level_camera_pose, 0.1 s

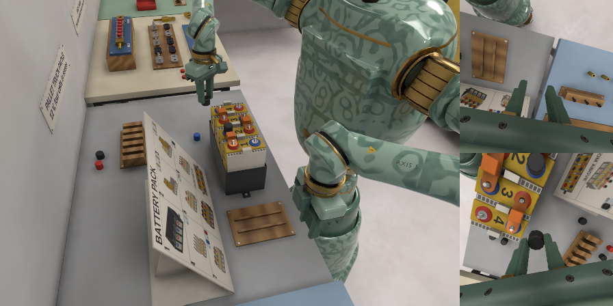R -69 539 837, -1 100 0, -63 -1 -78, 26. L 168 557 388, 0 100 0, 24 0 -97, 32. Base. Camera 772, 1 68 74, 100 -1 0
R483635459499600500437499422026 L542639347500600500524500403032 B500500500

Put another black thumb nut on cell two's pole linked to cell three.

R490634455499600499477499403000
